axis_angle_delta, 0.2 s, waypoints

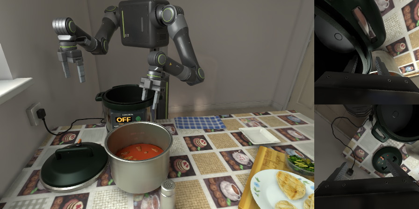R 604 58 1065, 0 0 -100, 0 100 0, 110. L 436 348 945, 31 2 -95, -7 100 0, 50. Camera 995 812 1281, -73 -54 -42, -60 80 0

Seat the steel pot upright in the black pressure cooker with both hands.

right position: 0.0 -0.1 0.0; rotation: 0.54 -0.82 -0.17 0.1
left position: -1.8 -0.3 5.7; rotation: 0.16 0.93 -0.32 0.4
